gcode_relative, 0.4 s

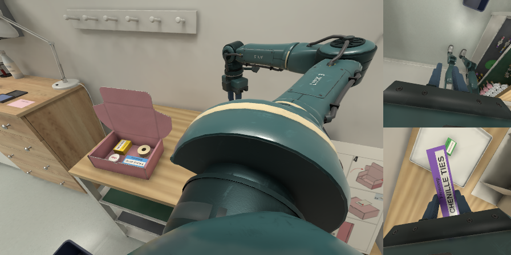R 129 -676 1077, -19 -4 -98, -72 69 11, 38. L 438 273 1031, -24 -2 -97, 8 -100 1, 26. Base. Head -66 39. Camera 64 -78 1410, 32 -71 -63, -91 -41 0

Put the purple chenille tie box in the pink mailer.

T1 G91 G1 X37.1 Y105.7 Z26.4 A2.6 B-3.0 C20.0 S31.6
